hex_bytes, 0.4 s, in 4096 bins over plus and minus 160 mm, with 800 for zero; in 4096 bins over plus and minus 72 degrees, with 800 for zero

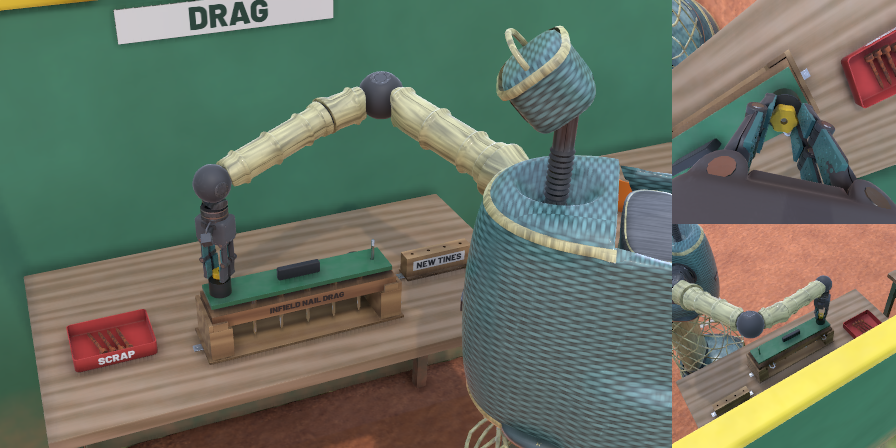R -283 1137 1719, 0 100 0, -90 0 43, 31. Camera 2116, 0 51 86, 100 0 0

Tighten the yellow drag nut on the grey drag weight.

800800800807808817911
